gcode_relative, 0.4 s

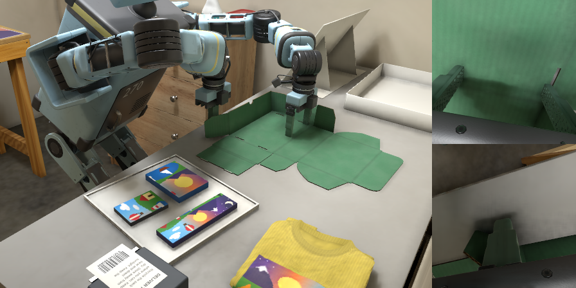R 370 -8 32, 1 2 -100, 23 97 2, 0. L 598 133 15, 1 0 -100, 22 98 0, 100. Base. Camera 859 -1009 591, -37 79 -49, 90 44 3

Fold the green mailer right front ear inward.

T1 G91 G1 X-0.6 Y-0.3 Z-5.0 A0.0 B0.0 C0.0 S1.2
T2 G91 G1 X0.1 Y-0.3 Z-0.7
